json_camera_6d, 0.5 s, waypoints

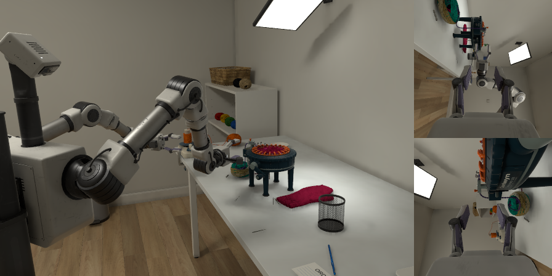R 122 47 1524, 60 -22 77, 4 97 24, 58. L -131 25 1653, 91 6 -40, -4 -97 -24, 49. Camera 582, -4 -97 -24
{"right": {"position": [0.122, 0.047, 1.524], "rotation": [0.797, 0.110, -0.594, 0.044, 0.970, 0.238], "gripper": 0.058}, "left": {"position": [-0.131, 0.025, 1.653], "rotation": [0.403, -0.232, 0.885, -0.042, -0.971, -0.236], "gripper": 0.049}}

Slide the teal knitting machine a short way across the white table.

{"right": {"position": [0.124, 0.075, 1.530], "rotation": [0.797, 0.110, -0.593, 0.044, 0.970, 0.238], "gripper": 0.058}, "left": {"position": [-0.130, 0.053, 1.660], "rotation": [0.402, -0.232, 0.885, -0.042, -0.971, -0.236], "gripper": 0.049}}
